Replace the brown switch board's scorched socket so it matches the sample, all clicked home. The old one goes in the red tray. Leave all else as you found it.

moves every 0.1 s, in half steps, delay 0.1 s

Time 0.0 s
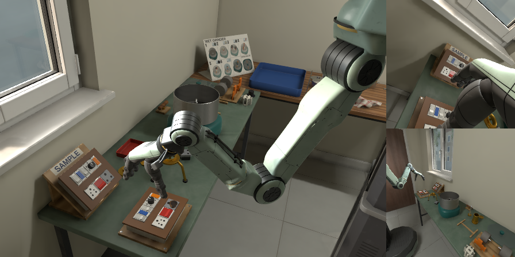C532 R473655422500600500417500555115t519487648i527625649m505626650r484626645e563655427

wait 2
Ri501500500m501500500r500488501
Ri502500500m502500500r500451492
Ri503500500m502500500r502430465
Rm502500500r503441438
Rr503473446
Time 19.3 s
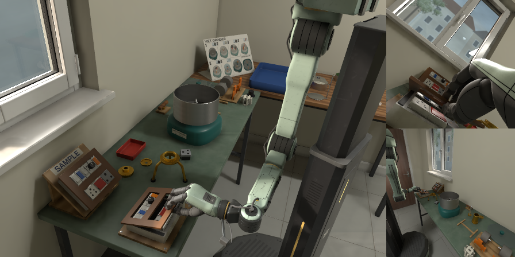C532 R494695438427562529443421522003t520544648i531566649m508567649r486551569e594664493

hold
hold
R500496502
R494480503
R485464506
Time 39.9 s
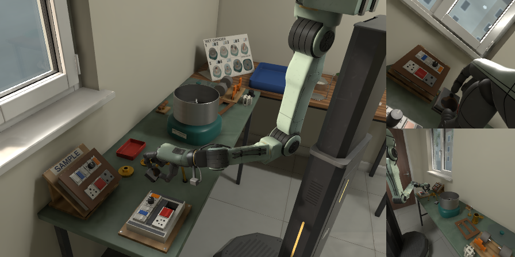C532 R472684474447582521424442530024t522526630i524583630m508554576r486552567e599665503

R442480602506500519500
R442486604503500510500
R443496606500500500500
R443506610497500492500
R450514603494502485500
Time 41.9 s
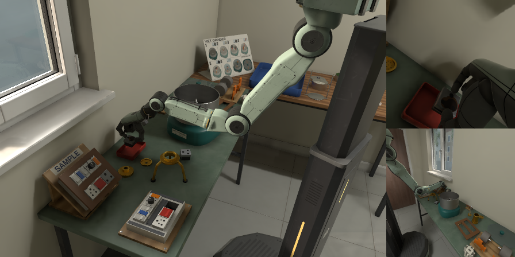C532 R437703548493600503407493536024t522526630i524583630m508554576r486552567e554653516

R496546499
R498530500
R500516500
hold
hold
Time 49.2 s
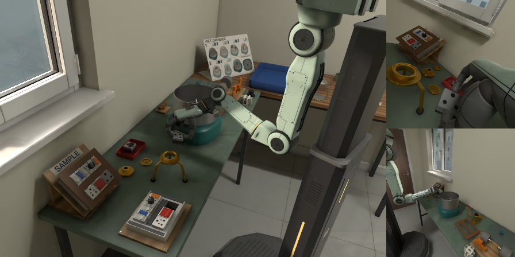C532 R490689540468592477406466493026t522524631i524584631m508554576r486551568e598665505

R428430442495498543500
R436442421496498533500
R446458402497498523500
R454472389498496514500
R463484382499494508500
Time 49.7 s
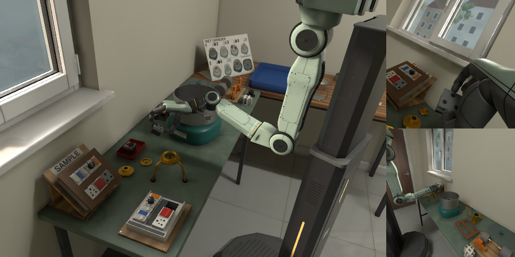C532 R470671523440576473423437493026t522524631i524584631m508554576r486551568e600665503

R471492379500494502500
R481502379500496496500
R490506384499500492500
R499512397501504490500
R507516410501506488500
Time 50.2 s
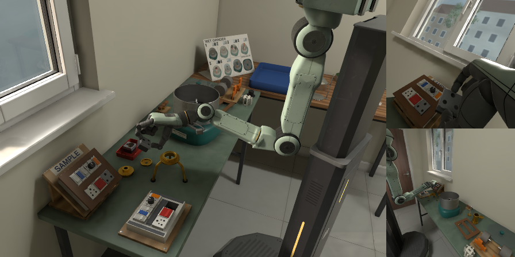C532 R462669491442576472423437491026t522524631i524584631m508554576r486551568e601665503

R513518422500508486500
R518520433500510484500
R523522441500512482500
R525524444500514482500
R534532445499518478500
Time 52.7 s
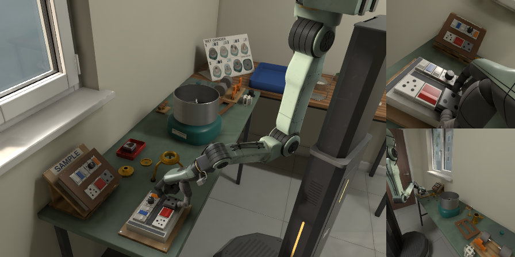C532 R492704451488598482408496538026t523524630i522585631m508554576r486551568e598665502

R500510500t501519493i503482493
R500520500t501520492i503481492
R500522500
R500522500
R500520500
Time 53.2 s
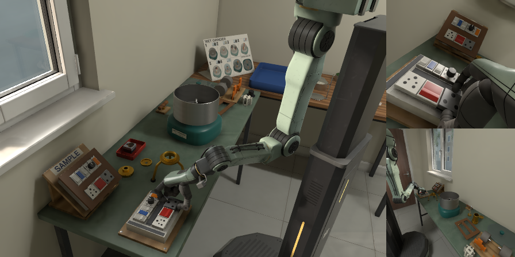C532 R492707451488598482408495538026t523524630i522585631m508554576r486551568e598665502

R500528502
R498534502
R498538502
R498538502
hold
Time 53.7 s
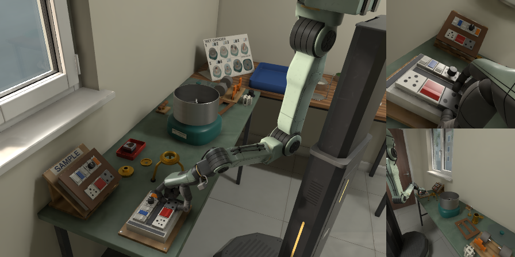C532 R492708451486597482408494538026t523524629i522586629m508554576r486551568e599664503

R498528502
R498518502
R498508502
R498500502
R498500502
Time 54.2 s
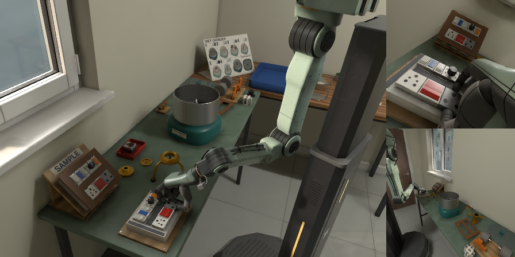C532 R492708451487598482408495538026t523524629i522585630m508554576r486551568e599665503

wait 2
Rt500511497i501490497
R498500502t500500499i500499500
Rt500499500i500501500
hold
R500500500t500499500i500502500
Rt500498500i500502500
R500498500t498495504i499506502m500500501r500500501
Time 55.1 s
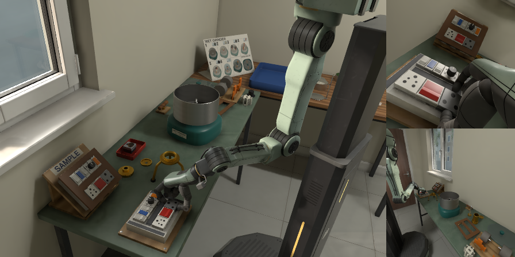C532 R492708451488598482408495538028t523523630i522586630m508554576r486551568e598665502

R500492500t496495506i498507506m500499506r500498505
R500478500t497498504m500500507r500499506
R500464500i499502503m500500507r500499507
R500460500m500500506r500499506
R500464500m500499505r500499505
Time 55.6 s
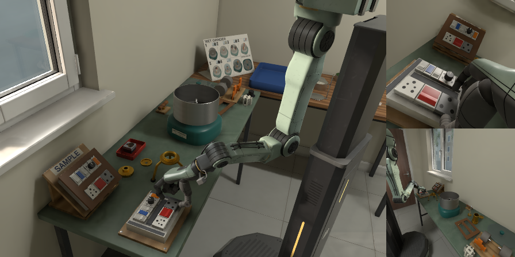C532 R492702451488598482408495539036t520518635i521594636m508554584r487550575e598665502

R500478500t501500500m500499504
Rr500500502
hold
Rm500500501
R500498500
R498484502502500502500
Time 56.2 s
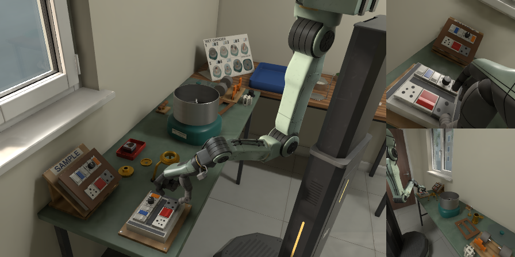C532 R492698451488598482408496538035t521519635i521594636m508553589r487549580e597665501

R499470506507500505500
R499468506507500505500
R499472504506500503500
R496482502
R498494502
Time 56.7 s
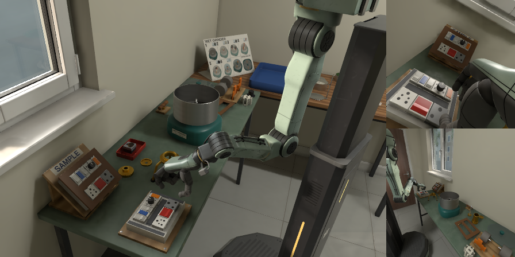C532 R491691452484598487408490538035t521519635i521594636m508553590r487549580e596665501

hold
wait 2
Rt500498503i500504505m499500505
Rt502489510i503514512m498504525
Rt502479513i505524513m498531550
Rt499475509i506521508m500560552
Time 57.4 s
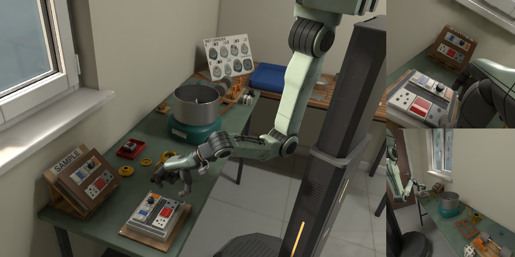C532 R491690453485598487408490538042t521515639i521600643m507552599r487549580e596665501

Rt499480502i504513501m502564531
Rt498490499i506507499m502543508
Rt499496499m501519500
hold
Rt499499500
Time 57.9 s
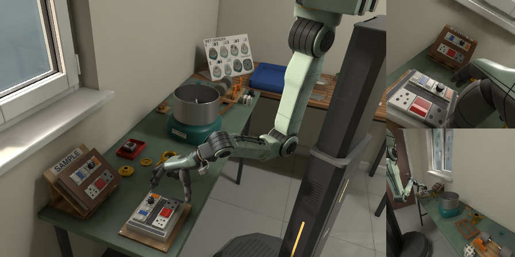C532 R491690453485598487408490538115t520488648i530625649m508624650r487549580e596665500

R498498502500502502500t499506501i500498501m500498500
R488484520503504508500t500510501i500495501m500494500
R479466541508506515500t500513501i500492501m500491500
R465450563513508523500i500491500m500490500
R457440578516510528500t500507501i500490500m500490500
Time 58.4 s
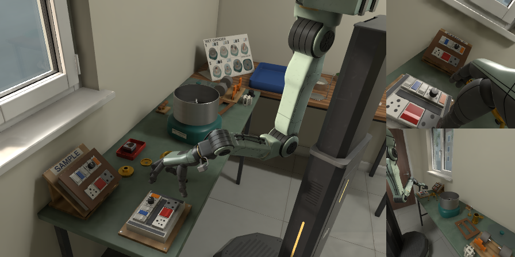C532 R488687457478597491410484540105t519495648i531620650m508620650r487549580e596665501

R456436588518512530500t500504500i500490500m500490500
R459438592518512528500i500490500m500489500
R464440597517512526500t500500498i500489500m500489500
R468444603517512524500t500504500i500489500m500489500
R473448606517510520500t500508500i500489500m500489500
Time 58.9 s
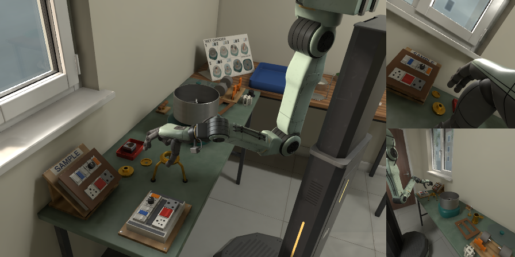C532 R476669482454589508422456544080t520503649i531603650m508603650r487549580e599665503

R477452610514508518500t500510500i500490500m500489500
R484458613512508515500t500510500i500495500m500495500
R490462616510508513500t500510500i500495500m500496500
R494466618507506509500t500510500
R500470617507504507500t500505499i500495499m500495499
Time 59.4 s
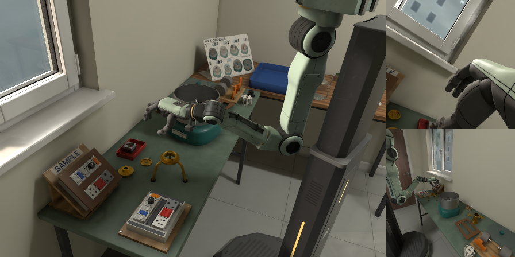C532 R470656514443579522433440543054t520517649i531590650m508590650r487549580e603665504

R506472614t500499500i500499500m500499500
R512478611504504503500t500501500
R518478611t500507499i500498499m500498499
R523478608504502501500t502525495i499488498m500489497r500500497
R529478607504502501500t500501500i500501500m500501500r500499500
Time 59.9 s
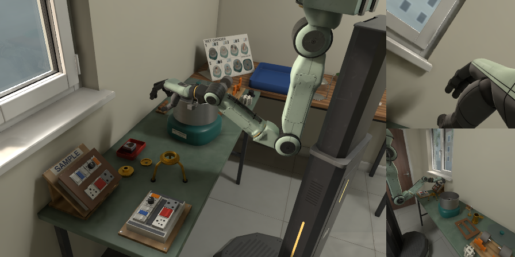C532 R472648546441576526436436542044t520523649i531587650m508587650r487549580e601665503

R537480606
R545482601502502502500r500500502
R552482598504502501500
R560482595t500499500
R566482591502502500500
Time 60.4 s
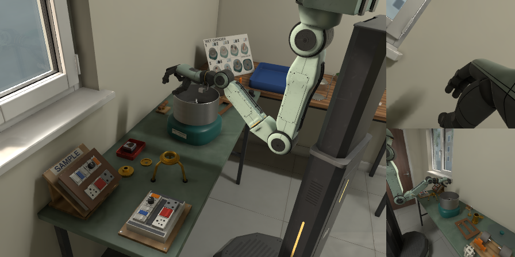C532 R483643575440574529437434541044t520525649i531587650m508587650r487548580e598665505

R569484586502502500500
R575486581502502500500
R580488579502502500500
R584492580
R587498582502500498500
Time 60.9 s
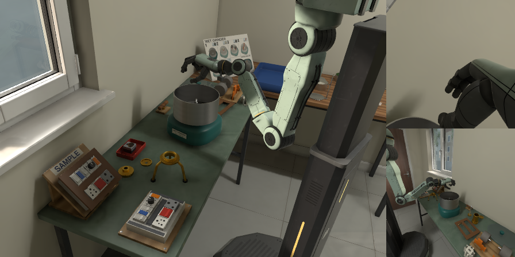C532 R504638599439574530438432540043t520525648i531587650m508588650r487549580e595664511

R587510586499500494500
R585520588497502490500
R581532585494502487500
R577544583492502485500
R572556580492502481500
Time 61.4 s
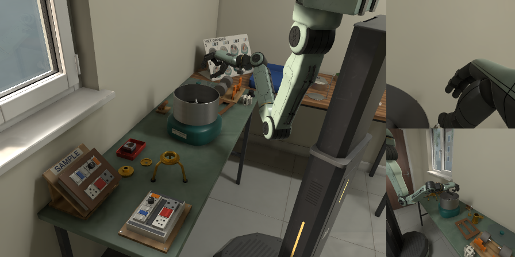C532 R529642622444578529434437541044t520525648i531587650m508588650r487549580e596662525

R566566577491502477500
R557576572489502475500
R551586568487502475500
R546592563487502473500
R542596559486502471500
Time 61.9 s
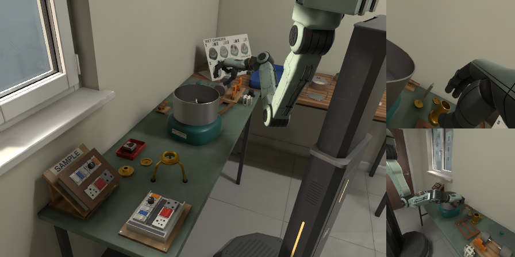C532 R547663643461590520424456547044t520525648i531587650m508588650r487549580e598657542

R539596558486502471500
R537596558486502471500
R533590554489502473500
R530580547491502477500
R527572543491502479500
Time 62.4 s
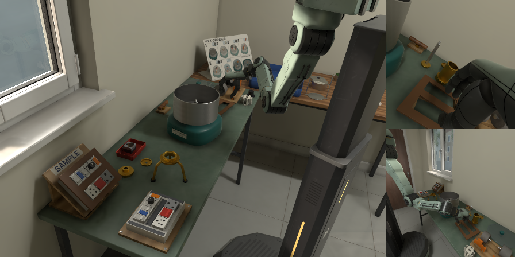C532 R559690659485599507416484552044t520525648i531587650m508588650r487549580e598649558

R523560537494502481500
R516546528496500486500
R508526515499500492500
hold
hold
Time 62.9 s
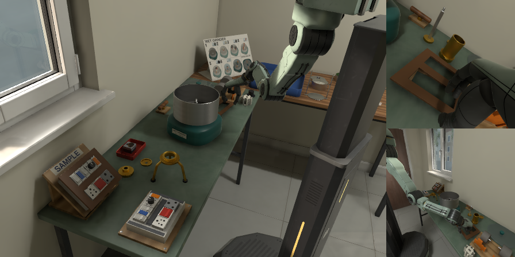C532 R566705667499600500415499553044t520525648i531587650m508588650r487549580e598640570

hold
R498512500t500502500i500499500m500499500
R498524502t500505500i500495500m500495500
R498528502
R496528500t500504500i500495500m500495500
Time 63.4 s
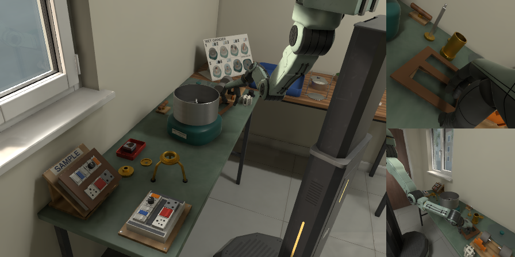C532 R566708667499600500415499553040t520527648i531586650m508586650r487549580e597640570

R498524500t500503500i500495500m500495500
R500516500t500503500i500495500m500495500
R500508500t500503500i500495500m500495500
Rt500504500i500495500m500495500
Rt500504500i500495500m500495500
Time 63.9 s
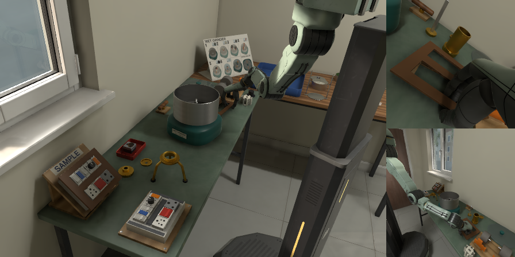C532 R565713667499600501415499553026t520532649i531578650m508578650r487549580e597639571

R500500500t500504500i500495500m500495500
Rt499504500i500495500m500495500
Rt500505499i499497499m500498499r500500499
Rt501517495i498493497m500494496r500500497
R500500498t503528490i498488495m499489494r500500496
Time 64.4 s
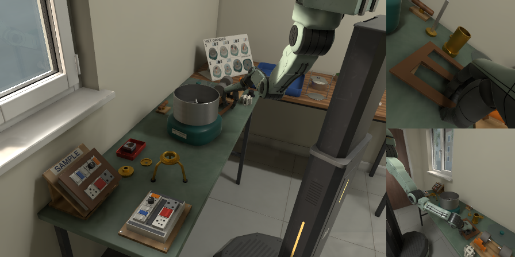C532 R565713667499600501415499553018t520535649i531572650m508573650r487549580e597639571

R500486500t503530489i498486495m499487494
R500468500t503530489i498484495m499485494r500500497
R500456500r500500497
R500452498i498484494r500500497
R500466500r500501497
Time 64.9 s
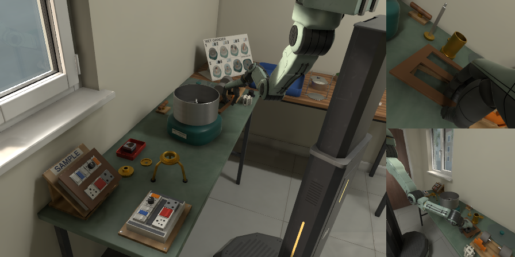C532 R565706667499600501415499553016t520537648i531572650m508572650r487549574e597640570

Rr500501497
hold
Ri497485494r500501497
R500494500500500502500
R503470496503500508500
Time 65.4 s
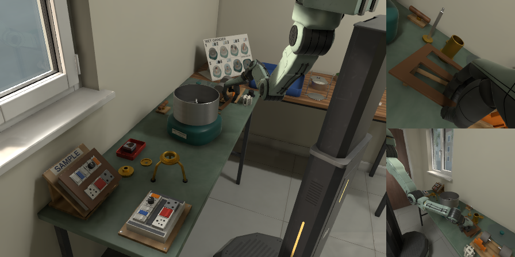C532 R565703667499600501415499553016t520537648i531572650m508572650r487550570e597640569

R509442491508500517500t504530489r500501498
R514416482513500525500
R513396476516500530500
R508388469518498532500
R499386460518498532500
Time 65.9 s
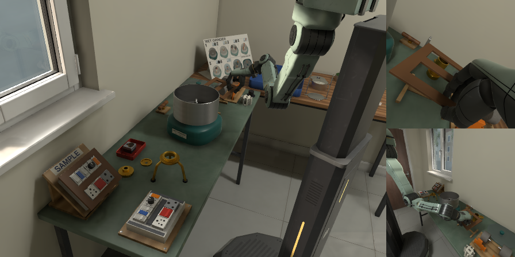C532 R567682664479597512418476552016t520537648i531572650m508572650r486551567e602646562

R486392449516498532500
R475400441514498531500
R459412430512498529500
R446426422511498525500
R435444413508500519500
